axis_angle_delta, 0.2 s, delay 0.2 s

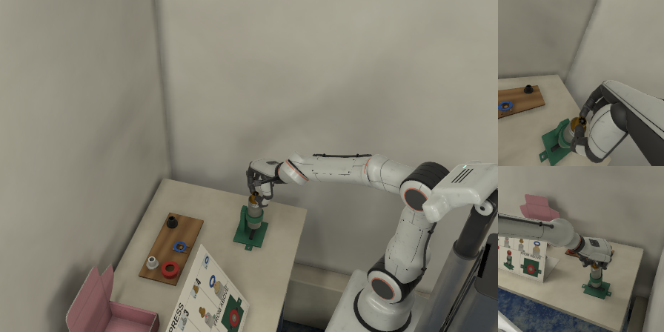R 562 -136 189, 15 11 -98, 76 -65 4, 9, tips 24 44 154, 25 84 157, 9 64 89, -14 60 80, -31 60 72. Base. Camera 24 1007 1593, 31 -63 -71, -88 -47 3

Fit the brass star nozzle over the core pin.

position: 0.0 0.0 0.0; gripper: 1.2; thumb: 0.0 -0.3 0.0; index: 0.0 0.1 0.0; middle: 0.0 0.0 0.0; ring: 0.0 0.0 0.0; little: 0.1 -0.1 0.1
base: 0.0 0.0 0.0
